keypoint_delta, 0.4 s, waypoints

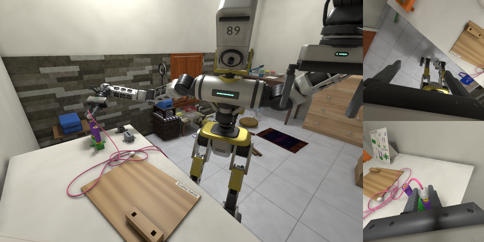R -496 362 814, -13 45 -88, -99 0 15, 25. L 294 117 331, 0 100 0, -90 0 43, 110. Base. Camera 526, 1 43 90, 100 -2 0

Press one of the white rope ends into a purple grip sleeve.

R502507501474502506524502498 B499500500
